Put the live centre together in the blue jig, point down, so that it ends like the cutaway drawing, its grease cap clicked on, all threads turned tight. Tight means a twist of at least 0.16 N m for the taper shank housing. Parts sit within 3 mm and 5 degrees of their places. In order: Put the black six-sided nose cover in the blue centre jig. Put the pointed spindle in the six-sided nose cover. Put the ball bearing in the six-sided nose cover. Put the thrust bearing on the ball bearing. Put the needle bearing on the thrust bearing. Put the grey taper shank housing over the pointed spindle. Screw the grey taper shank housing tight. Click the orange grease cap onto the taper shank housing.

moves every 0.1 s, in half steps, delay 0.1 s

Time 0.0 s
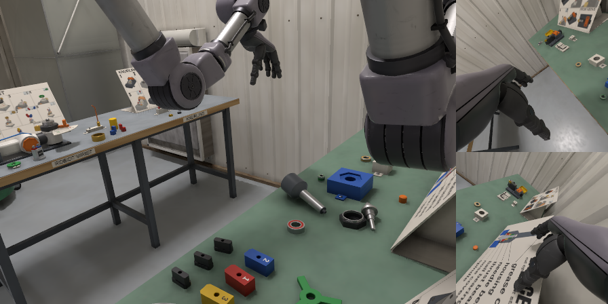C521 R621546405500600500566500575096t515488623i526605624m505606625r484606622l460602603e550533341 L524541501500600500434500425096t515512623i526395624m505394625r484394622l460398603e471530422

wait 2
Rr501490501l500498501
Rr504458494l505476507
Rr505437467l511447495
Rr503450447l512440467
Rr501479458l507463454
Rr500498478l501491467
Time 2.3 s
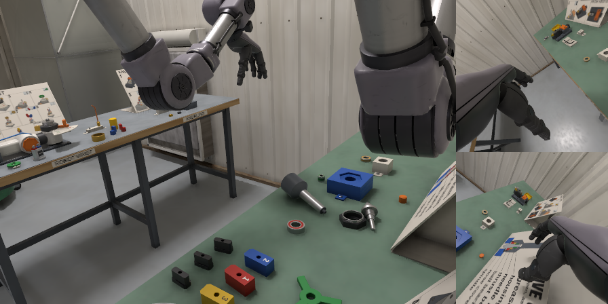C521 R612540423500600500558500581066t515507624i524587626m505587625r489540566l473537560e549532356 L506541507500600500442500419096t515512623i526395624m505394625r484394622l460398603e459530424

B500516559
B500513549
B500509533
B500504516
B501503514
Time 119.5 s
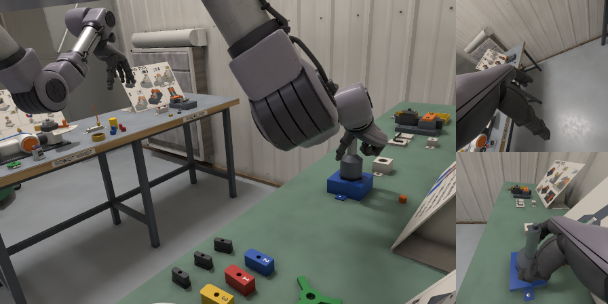C521 R575588455482589543592500538070t515504625i524589626m505589625r489540566l473538559e518528356 L406541534500600500471500404096t515512623i526395624m505394625r484394622l460398603e391530440

R500526500
R500518500
hold
hold
hold
R500502500
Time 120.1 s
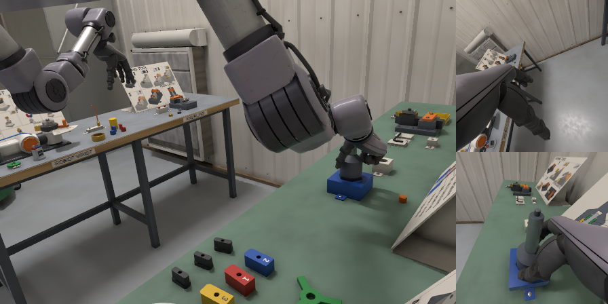C521 R575593455482588543592500538070t515504625i524589626m505589625r489540566l473538559e516530358 L406541534500600500471500404096t515512623i526395624m505394625r484394622l460398603e391530440

hold
Rt500503500i500498500m500497500
Rt500505500i500496500m500495500
Rm500495500
Rt500504500i500496500m500495500
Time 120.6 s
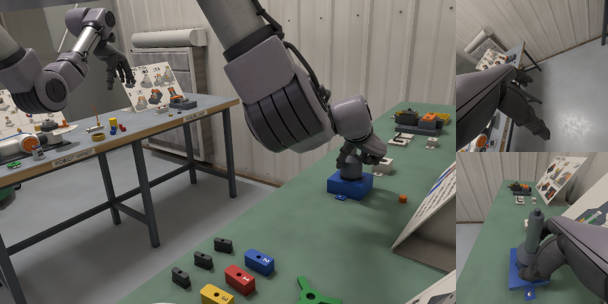C521 R575593455482588543592500538062t515508625i524586626m505585625r489540566l473538559e516530359 L406541534500600500471500404096t515512623i526395624m505394625r484394622l460398603e391530440

Rt500504500i500496500m500495500
Rt500504500i500496500m500495500
Rt500499500i500496500m500495500
Ri500496500m500495500
Ri500495500m500495500
Ri500495500m500501500
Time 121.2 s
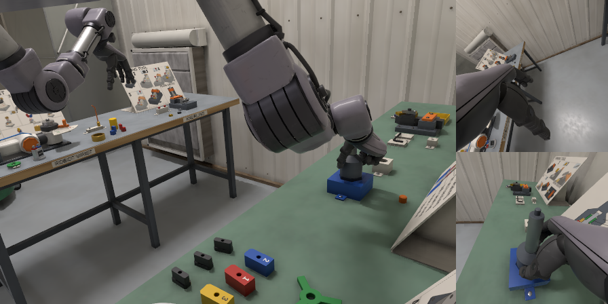C521 R575593455482588543592500538053t515509625i523578626m505577626r489540566l473538559e516530359 L406541534500600500471500404096t515512623i526395624m505394625r484394622l460398603e391530440

Ri499494500m500501500
Rt500501500i500499500m500499500
Rt501514499i499493499m500492498r500500499l500500499
Rt502529495i499486497m500485496r500500497l500500498
Rt503539490i498480495m500481494l500500497
Rm500481494r500500497
R500500498500506500500t503539489i498478494m500479493r500500497l500500498
R500500498500522500500l500500498
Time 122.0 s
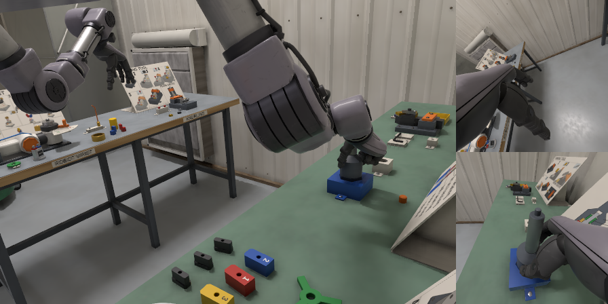C521 R575593455482588543593500538048t515513624i523575625m505576625r489540563l473538556e516530359 L406541534500600500471500404096t515512623i526395624m505394625r484394622l460398603e391530440

R498500499500534500500r500500497l500500498
R498500499500538500500
R498500499500538500500r500501497l500501498
R496498499500538498500
R496498499500538498500
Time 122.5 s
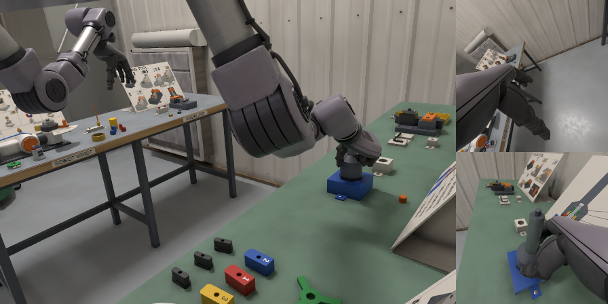C521 R575593455496588547600500508048t514513624i523575625m505576625r488541558l473538553e509534363 L406541534500600500471500404096t515512623i526395624m505394625r484394622l460398603e391530440

R496500499502538500500r500501499l500501498
R496500501502538500500
R496498501500538500500
R496498501500538500500r500501499l500501499
R496500501500538500500
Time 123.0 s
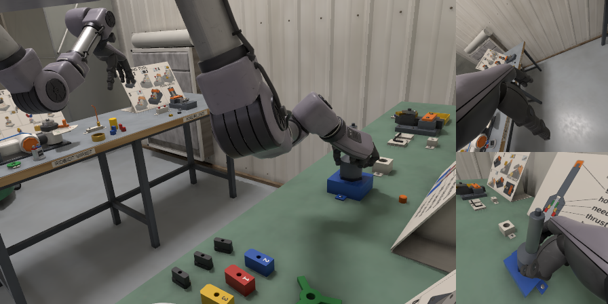C521 R575593455511588546597500477048t513513624i523575625m505576625r488542556l472539551e504536369 L406541534500600500471500404096t515512623i526395624m505394625r484394622l460398603e391530440

R496500501500538498500
R496500501500538498500
R496500501500538500500t507539490m500478493
R496500501500540500500
R496500501498540499500
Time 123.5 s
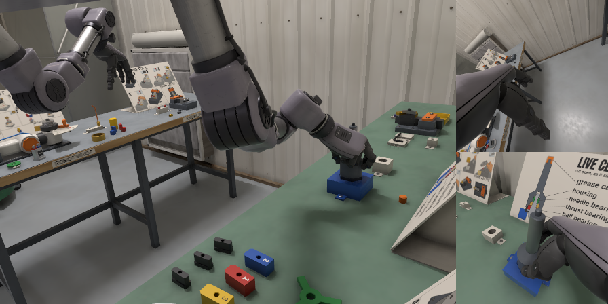C521 R575593455527588539583500444048t512513624i523575625m505576626r488543556l472540550e499536383 L406541534500600500471500404096t515512623i526395624m505394625r484394622l460398603e391530440

R497500503498538499500t509539489
R496500501500532500500
R493500498500520500500t512538490m500476492
hold
Rt515538490i498480495m500475491
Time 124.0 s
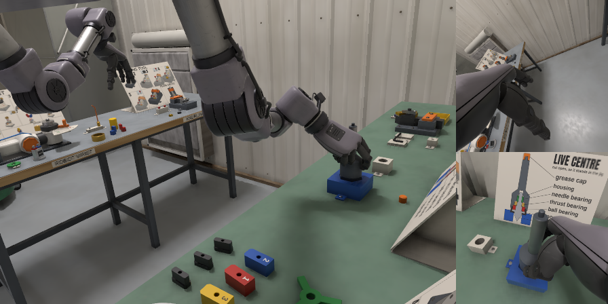C521 R575593455535588532568500426047t508514624i523574625m505578626r488543556l472540550e499535391 L407541534500600500471500404096t515512623i526395624m505394625r484394622l460398603e391530440

hold
Rt509522497i499489498m500486496
Rt500502500i500499500m500499500
Rt499500500i500501500m500501500
Rt499500500
Rt499500500i500500499
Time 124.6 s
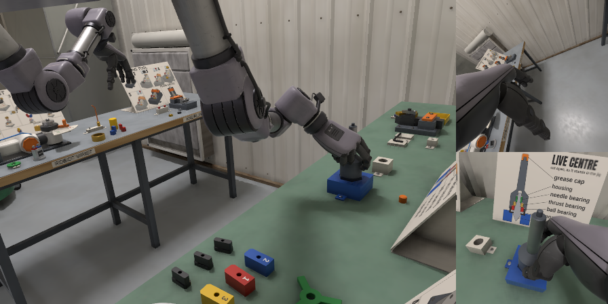C521 R574593455536588531567499426052t509511624i523577626m505580627r488543556l472540550e499535391 L406541534500600500471500404096t515512623i526395624m505394625r484394622l460398603e391530440

Rt500499500m500501500
Rt500496499i500502499m500504499
Rt503495500i501507500m500507499r500498504l500498504
Rt505494500i501511500m500508499r500497506l500499505
Rt505495500i501510500m500507499r500498508l500499506
Rt503497501i500505500m500503500l500499505
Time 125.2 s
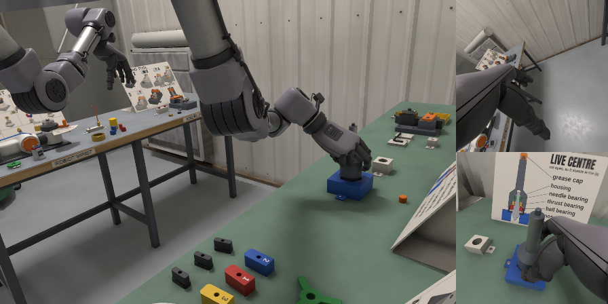C521 R574593455536588531566499425067t512506624i524587625m505588626r489540560l473539555e499535391 L406541534500600500471500404096t515512623i526395624m505394625r484394622l460398603e391530440

Rt502499501i500501500m500501500r500500504
R494494493l500499502
R478480479
R470472464499494502500l500500501
R476472453495482505500
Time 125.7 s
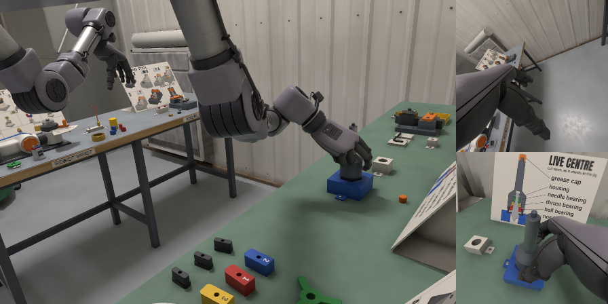C521 R571590452536588531567500425071t515504625i524590625m505590625r489540566l473537559e496537385 L406541534500600500471500404096t515512623i526395624m505394625r484394622l460398603e391530440

R498478453491466506500
R521492462489452507500
R537506474488444509500
R543512483485442508500
R544512487483442506500
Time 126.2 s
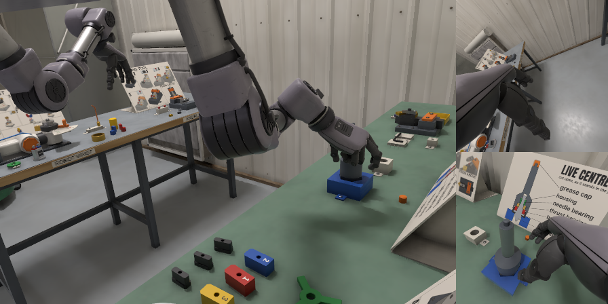C521 R574588443517593533589500455071t515504625i524590625m505590625r489540566l473538560e504535365 L406541534500600500471500404096t515512623i526395624m505394625r484394622l460398603e391530440

R542512487483442504500
R544512487484440504500
R543514489484442502500
R543514489484442500500
R541514490483442498500
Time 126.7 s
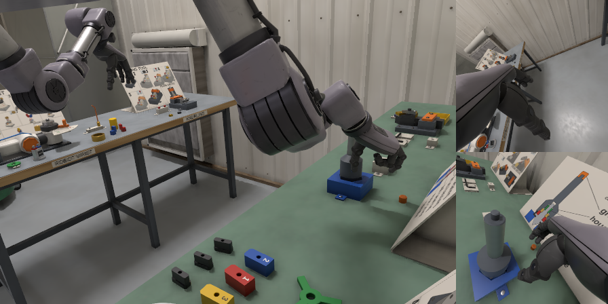C521 R583592439500597523600499502071t515504625i524590625m505590625r489540566l473538560e516530358 L406541534500600500471500404096t515512623i526395624m505394625r484394622l460398603e391530440

R542514487484442496500
R543514489484442494500
R539514490485444491500
R535512491487448491500
R531512490490452492500
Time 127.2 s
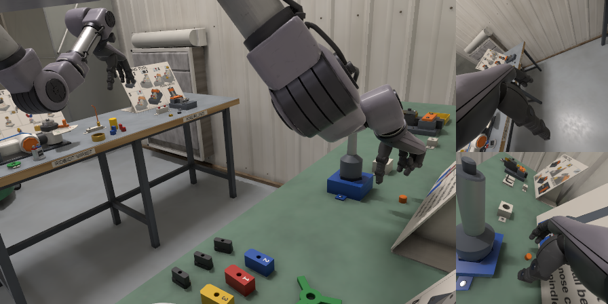C521 R594596436496600506583500556071t515504625i524590625m505590625r489540566l473538560e527523358 L406541534500600500471500404096t515512623i526395624m505394625r484394622l460398603e391530440

R525510492492460492500
R517506496494472493500
R510502498
hold
R500502498
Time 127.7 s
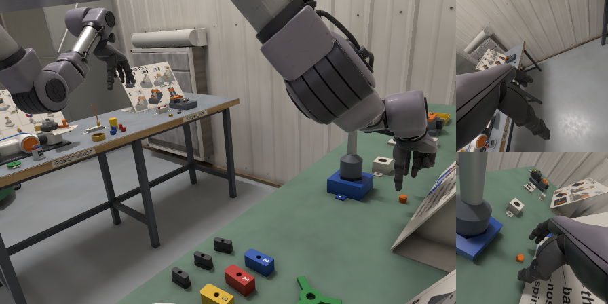C521 R600598434501600500566499575071t515504625i524590625m505590625r489540566l473538560e531521360 L406541534500600500471500404096t515512623i526395624m505394625r484394622l460398603e391530440

hold
hold
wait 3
R498500500
hold
hold
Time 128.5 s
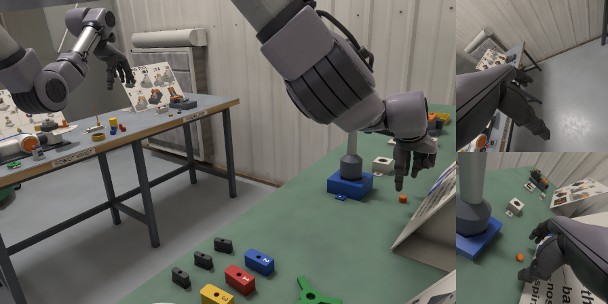C521 R599598434501600500566499575071t515504625i524590625m505590625r489540566l473538560e531521360 L406541534500600500471500404096t515512623i526395624m505394625r484394622l460398603e391530440

hold
R502512501t500502500i500496500m500497500
R503524505t500505500i499493500m500493500
R502534508498498500500t500508500i499490500m500491500
R504536507t500510500i499490500m500490500
R503536503500500500500t500510500i499489500m500489500
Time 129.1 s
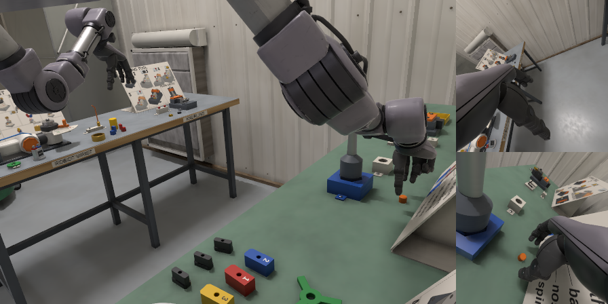C521 R600602435500600500566500575060t515508625i524583625m505583626r489540566l473538560e529523364 L406541534500600500471500404096t515512623i526395624m505394625r484394622l460398603e391530440

R502532501t500510500i500495500m500493500
R500524500t500509500i500495500m500495500
R500518500t500503500i500496500m500496500
R500510500t500503500
Rt500507499i500497500m500496499l500500499
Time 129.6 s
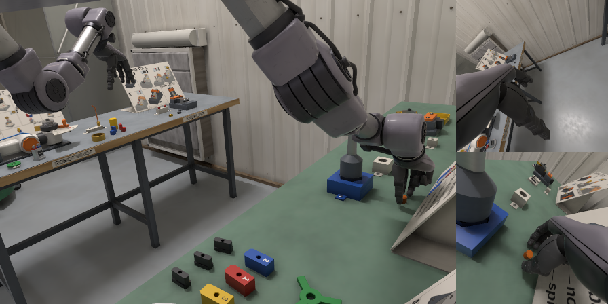C521 R600610435500600500566500575035t515522625i523571625m505572626r489540566l473538560e528524372 L406541534500600500471500404096t515512623i526395624m505394625r484394622l460398603e391530440

Rt500502500i500499500m500499500l500499500
Ri500501500l500500501
Rt500501500i500499500m500499500l500500501
Rt500505500i500495500m500495500
Rt500506500
Rt500505500i500495500m500495500
